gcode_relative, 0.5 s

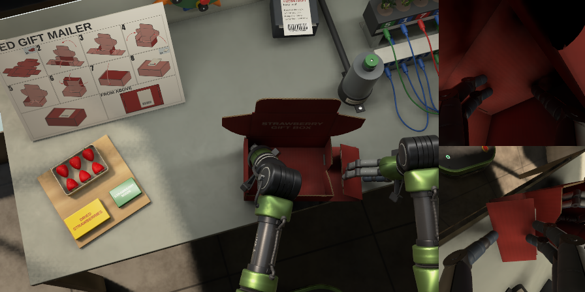R 458 -215 842, 21 55 -81, 28 76 59, 51, tips 0 -32 145, 12 42 148, -12 30 146. L 543 -18 821, 10 -30 -95, 90 43 -4, 68, tips 0 41 145, 12 -48 146, -12 -39 147. Base. Camera 231 211 2168, 29 -8 -95, -27 -96 0

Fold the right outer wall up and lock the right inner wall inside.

T1 G91 G1 X-1.3 Y-0.2 Z-13.3 A0.0 B0.0 C0.0 S38.3
T1 M100 (thumb) 0.0 10.2 -2.0
T1 M100 (index) 0.0 18.6 3.5
T1 M100 (middle) 0.0 -8.1 -0.9
T2 G91 G1 X-0.3 Y0.2 Z0.2 A0.0 B0.0 C0.0 S69.2
T2 M100 (thumb) 0.0 1.6 0.2
T2 M100 (index) 0.0 -1.5 -0.8
